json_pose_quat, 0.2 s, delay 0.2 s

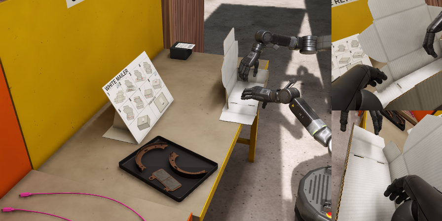R 597 -50 872, -1 -1 -100, 47 88 -1, 55, tips 15 13 124, 21 83 125, 4 83 125, -13 82 122, -27 83 109. L 525 186 869, 38 -42 -83, -89 9 -45, 92, tips 15 7 125, 21 -101 125, 4 -101 125, -12 -101 122, -28 -101 104. Base. Camera 263 1812 1810, 35 -78 -52, -92 -39 -5
{"right": {"position": [0.597, -0.050, 0.872], "rotation": [0.002, -0.241, -0.970, 0.006], "gripper": 0.055, "thumb": [0.015, 0.013, 0.124], "index": [0.021, 0.083, 0.125], "middle": [0.004, 0.083, 0.125], "ring": [-0.013, 0.082, 0.122], "little": [-0.027, 0.083, 0.109]}, "left": {"position": [0.525, 0.186, 0.869], "rotation": [0.015, -0.606, 0.739, -0.294], "gripper": 0.092, "thumb": [0.015, 0.007, 0.125], "index": [0.021, -0.101, 0.125], "middle": [0.004, -0.101, 0.125], "ring": [-0.012, -0.101, 0.122], "little": [-0.028, -0.101, 0.104]}, "base": [0.000, 0.000, 0.000]}

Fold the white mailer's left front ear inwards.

{"right": {"position": [0.604, -0.037, 0.807], "rotation": [0.000, -0.242, -0.970, 0.005], "gripper": 0.054, "index": [0.021, 0.081, 0.125], "middle": [0.004, 0.082, 0.125], "ring": [-0.013, 0.083, 0.122], "little": [-0.027, 0.084, 0.109]}, "left": {"position": [0.526, 0.186, 0.869], "gripper": 0.091, "thumb": [0.015, 0.006, 0.125], "index": [0.021, -0.100, 0.125]}}
